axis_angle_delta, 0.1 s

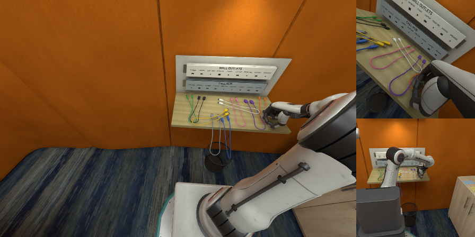R 502 -334 877, 2 4 -100, 99 17 3, 0, tips 25 57 155, 27 74 156, 9 62 94, -14 58 84, -30 58 76. Base. Camera 19 160 1418, 67 5 -74, 7 -100 0

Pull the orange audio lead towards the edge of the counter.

position: -0.2 0.1 -0.1; rotation: -0.30 0.95 -0.01 0.8; thumb: 0.1 1.0 -0.5; index: 0.1 -0.9 -0.5; middle: 0.0 0.1 -0.4; ring: 0.0 0.1 -0.3; little: 0.0 0.1 -0.3
base: 0.0 0.0 0.0
